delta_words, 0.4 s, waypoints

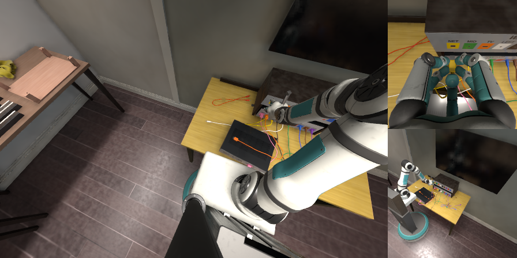R 480 662 444, 28 71 65, 35 56 -76, 22, tips 0 -22 146, 22 -7 147, 9 9 144, 12 -17 93, -11 -6 144. Base. Camera 1637, 0 91 42, 100 0 0

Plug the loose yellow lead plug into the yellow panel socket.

R right 6 down 15 away 17 tipaway 1 tipleft 1 close 15i501500500m489490491r500500501l513508491 B500500500
